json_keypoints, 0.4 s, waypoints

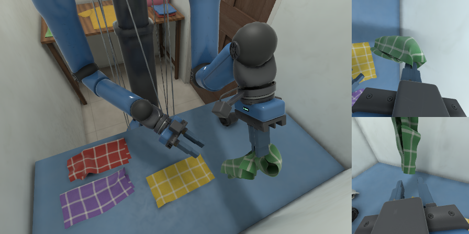R 480 69 939, 74 62 -26, 64 -77 1, 33. L 592 152 1095, 55 8 -83, 83 -5 55, 2. Base. Camera 694 -95 1444, -57 22 -79, 33 94 2
{"right": {"points": [390.8, -5.4, 969.7, 462.6, 89.5, 938.8, 496.9, 48.6, 939.3]}, "left": {"points": [526.2, 142.4, 1194.2, 601.6, 151.1, 1100.6, 583.4, 152.3, 1088.6]}, "base": [0.0, 0.0, 0.000]}

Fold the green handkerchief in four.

{"right": {"points": [391.7, -6.6, 968.7, 462.6, 89.2, 938.6, 497.4, 48.7, 938.7]}, "left": {"points": [526.0, 143.8, 1193.5, 601.1, 151.8, 1099.7, 584.4, 153.9, 1088.7]}, "base": [0.0, -0.1, 0.000]}
